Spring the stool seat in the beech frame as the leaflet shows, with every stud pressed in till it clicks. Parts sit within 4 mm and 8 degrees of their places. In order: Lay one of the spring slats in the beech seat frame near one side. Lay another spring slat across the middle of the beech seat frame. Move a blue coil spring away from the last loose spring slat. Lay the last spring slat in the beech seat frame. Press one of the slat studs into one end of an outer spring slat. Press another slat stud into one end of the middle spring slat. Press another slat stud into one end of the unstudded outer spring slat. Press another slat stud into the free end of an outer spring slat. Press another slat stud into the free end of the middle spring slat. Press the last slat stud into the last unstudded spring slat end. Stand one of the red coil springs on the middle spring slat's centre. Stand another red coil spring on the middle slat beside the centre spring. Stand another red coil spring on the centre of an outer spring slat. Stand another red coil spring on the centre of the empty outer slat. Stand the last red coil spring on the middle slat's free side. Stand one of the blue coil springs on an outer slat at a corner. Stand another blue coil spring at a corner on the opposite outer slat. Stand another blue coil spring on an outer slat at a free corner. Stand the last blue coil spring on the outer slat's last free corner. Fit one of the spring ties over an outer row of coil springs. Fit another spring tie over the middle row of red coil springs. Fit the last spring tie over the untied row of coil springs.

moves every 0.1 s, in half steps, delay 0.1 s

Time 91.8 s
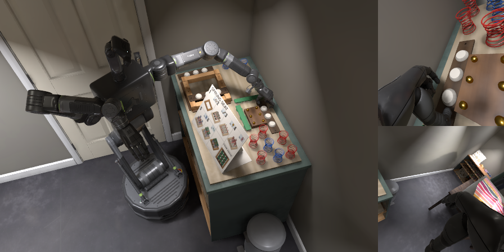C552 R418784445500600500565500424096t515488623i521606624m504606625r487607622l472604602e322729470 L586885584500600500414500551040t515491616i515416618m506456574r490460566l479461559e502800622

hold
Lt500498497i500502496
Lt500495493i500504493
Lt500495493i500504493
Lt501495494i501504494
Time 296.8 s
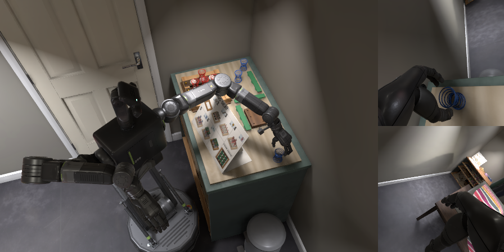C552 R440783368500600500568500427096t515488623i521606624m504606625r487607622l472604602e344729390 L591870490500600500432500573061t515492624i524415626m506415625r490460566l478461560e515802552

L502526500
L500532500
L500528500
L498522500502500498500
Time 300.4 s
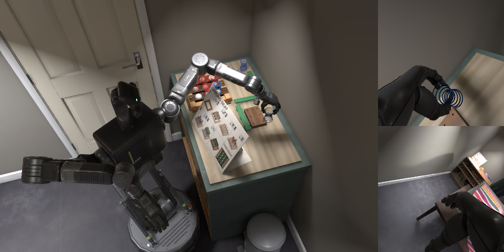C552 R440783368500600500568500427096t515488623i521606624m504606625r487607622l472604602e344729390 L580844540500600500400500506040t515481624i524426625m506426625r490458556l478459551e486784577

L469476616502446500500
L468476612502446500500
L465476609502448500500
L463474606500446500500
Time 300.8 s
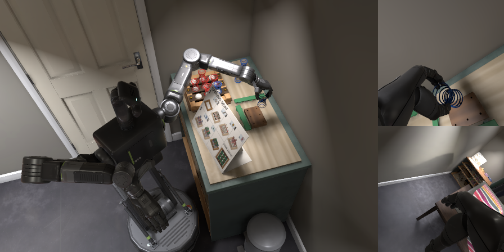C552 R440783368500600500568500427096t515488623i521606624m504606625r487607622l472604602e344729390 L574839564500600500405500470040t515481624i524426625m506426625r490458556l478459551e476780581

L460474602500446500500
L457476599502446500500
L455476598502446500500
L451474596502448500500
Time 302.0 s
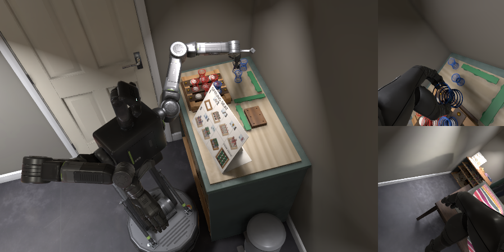C552 R440783368500600500568500427096t515488623i521606624m504606625r487607622l472604602e344729390 L542825622500600500485500401040t515481624i524426625m506426625r490458556l478459551e460769583

L409488582500446500500
L408504579500446500500
L411532576502448502500
L418558569502448500500
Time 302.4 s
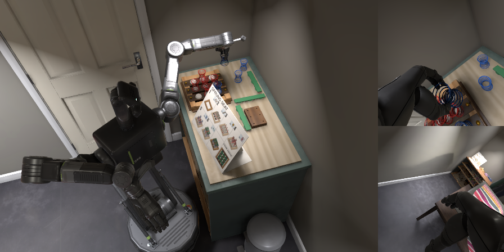C552 R440783368500600500568500427096t515488623i521606624m504606625r487607622l472604602e344729390 L524823639501600500522500402040t515481624i524426625m506426625r490458556l478459551e456768583

L434588555502452500500
L450606540502456500500t501486497i499506499m500508498r499499500l500499500
L468610523500462502500
L479604512500470500500
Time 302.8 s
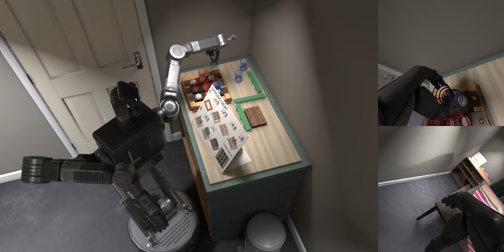C552 R440783368500600500568500427096t515488623i521606624m504606625r487607622l472604602e344729389 L510839651500600500553500415040t515481624i524426625m506426625r490457556l478459551e457777586

L489588504502478500500
L494566501502484500500
L497534497
L499510496
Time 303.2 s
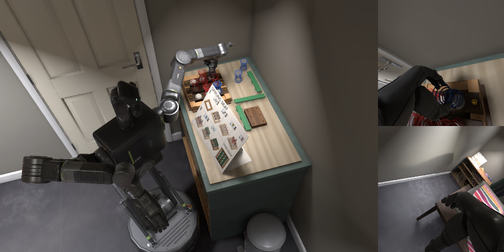C552 R440783368500600500568500427096t515488623i521606624m504606625r487607622l472604602e344729389 L507858654500600500567500426040t515481624i524426625m506426625r490457556l478458551e463788587

L499498496
hold
hold
hold
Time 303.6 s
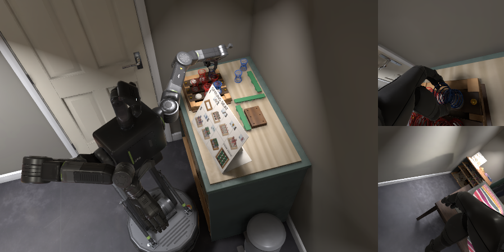C552 R440783368500600500568500427096t515488623i521606624m504606625r487607622l472604602e344729389 L507860653500600500568500426040t515481624i524426625m506426625r490457556l478458551e463790587

hold
hold
L499494496
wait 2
L500496498500498500500
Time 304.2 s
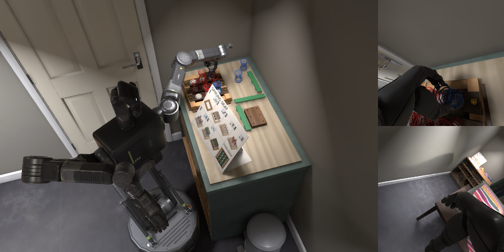C552 R440783368500600500568500427096t515488623i521606624m504606625r487607622l472604602e344729389 L507860653500600500568500426040t515481624i524426625m506426625r490457556l478458551e463789587

hold
L499498496500500502500
L497500493497500503500
L498508491495500505500
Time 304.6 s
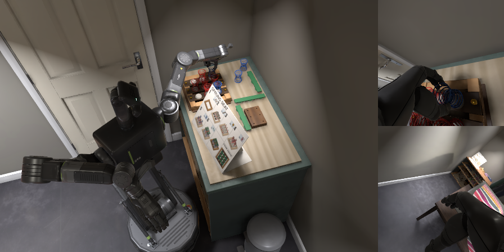C552 R440783368500600500568500427096t515488623i521606624m504606625r487607622l472604602e344729389 L506860653499600500568500427040t515481624i524426625m506426625r490457556l478458551e464790587

L499518494
L501522496
L500520498
L499516496
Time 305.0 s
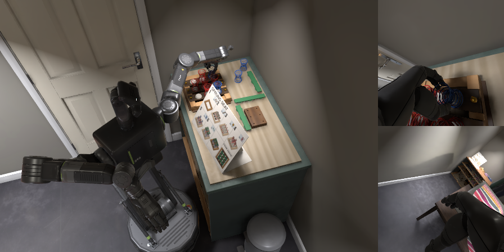C552 R440783368500600500568500427096t515488623i521606624m504606625r487607622l472604602e344729389 L506864653497600498568500427040t515481624i524426625m506426625r490457556l478458551e466792586

L499512496
L499506496
hold
hold
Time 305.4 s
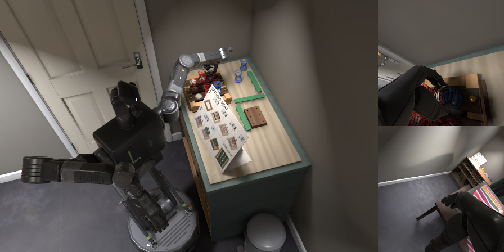C552 R440783368500600500568500427096t515488623i521606624m504606625r487607622l472604602e344729389 L506866653498600498568500427040t515480624i524426625m506426625r490457556l478458551e466794586

Lt501489498i499504499m500506498
Lt500496500i500501500m500502500
Lt500501500i500499500m500499500
Lt500501500i500499500m500499500
Lt500502500i500498500m500498500
Lt500502500i500498500m500498500
Lt500506500i500495500m500494500r500501501l500501501
Lt500508500i500493500m500492500r500500503l501502504
Li500494500r500501504l500501503
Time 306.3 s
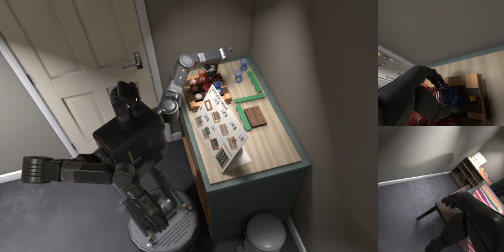C552 R440783368500600500568500427096t515488623i521606624m504606625r487607622l472604602e344729389 L506867653498600498568500427051t515486624i524420625m506420625r490457557l478458551e466794586

Ll501502505
Lr501503504l500500503
Li500499500r500502504l500500503
Ll501500502
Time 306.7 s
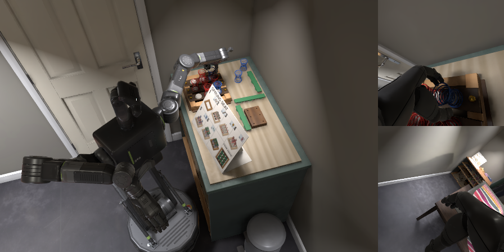C552 R440783368500600500568500427096t515488623i521606624m504606625r487607622l472604602e344729389 L506867653498600498568500427060t515491624i524416625m506415625r490460562l478460557e466794586

L500494498r500500502l501500502
L500488498r500500502
L501468496r500500502l500500501
L499448496l500501501
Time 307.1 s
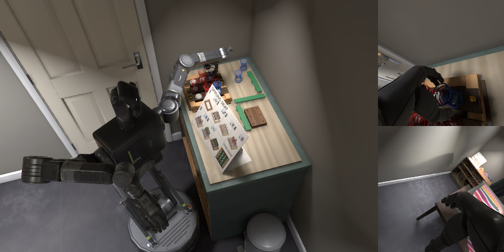C552 R440783368500600500568500427096t515488623i521606624m504606625r487607622l472604602e344729389 L506866653498600498568500427061t515491624i524415625m506415625r490460565l479460559e466794586

L498436498
L498438498
L499458496
hold
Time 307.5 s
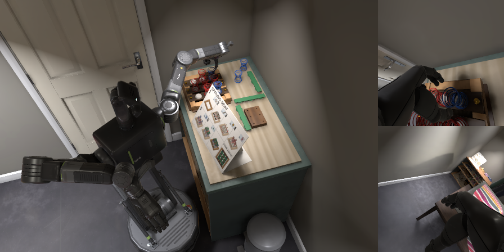C552 R440783368500600500568500427096t515488623i521606624m504606625r487607622l472604602e344729389 L506854653498600498568500427061t515491624i524415625m506415625r490460566l478461560e464788586

hold
L500498498
hold
L503488476500502500500
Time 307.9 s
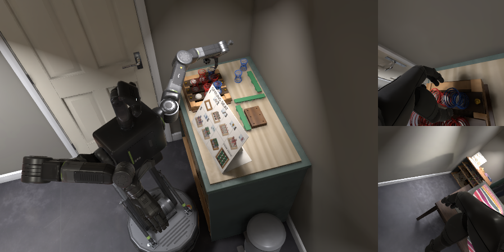C552 R440783368500600500568500427096t515488623i521606624m504606625r487607622l472604602e344729389 L506853653498600498568500427061t515491624i524415625m506415625r490460566l478461560e464787586

L507474442500506498500
L511460408500510498500
L514450386500514498500
L516448378500516500500
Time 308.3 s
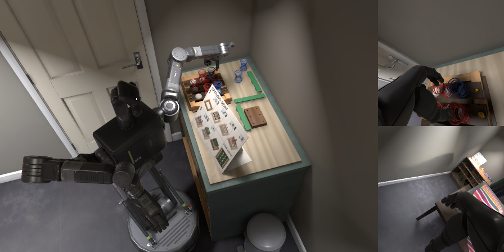C552 R440783368500600500568500427096t515488623i521606624m504606625r487607622l472604602e344729389 L508849641498600498565500424061t515491624i524415625m506415625r490460566l478461560e458781587

L518448377500516500500
L518450377500518500500
L518450377500518500500
L518450377498520500500
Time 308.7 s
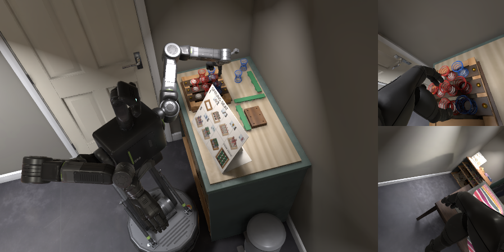C552 R440783368500600500568500427096t515488623i521606624m504606625r487607622l472604602e344729390 L512839617499600500555501416061t515491624i524415625m506415625r490460566l478461560e451772585

L518450377498520500500
L516450378498520500500
L517448375500518500500e513470487
L517448375500518500500e523460481
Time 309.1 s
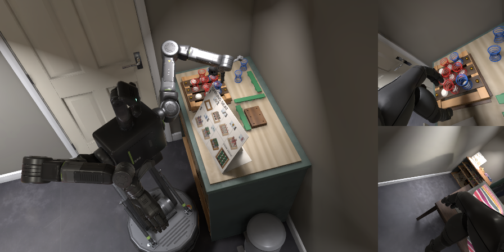C552 R440783368500600500568500427096t515488623i521606624m504606625r487607622l472604602e344729390 L515829594499600500543500410061t515491624i524415625m506415625r490460566l478461560e450766583

L519450375498518500500e533464481
L518450377498518500500e537456474
L518450377498516500500e544456469
L517452383498514500500e546450461
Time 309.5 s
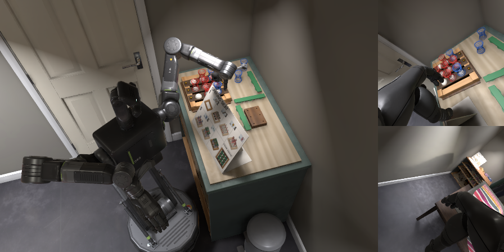C552 R440783368500600500568500427096t515488623i521606624m504606625r487607622l472604602e344729390 L518819570500600501532501405061t515491624i524415625m506415625r490460566l478461560e456758579

L514458394498512500500e542452460
L510470422498510500500
L506484458
hold
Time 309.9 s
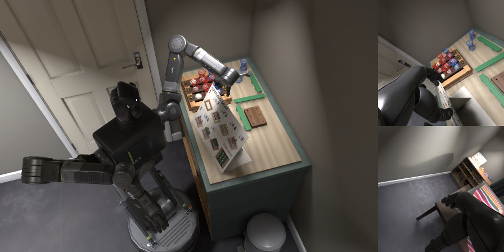C552 R440783368500600500568500427096t515488623i521606624m504606625r487607622l472604602e344729390 L521812552500600501525501403061t515491624i524415625m506415625r490460566l478461560e465749571

hold
hold
hold
hold
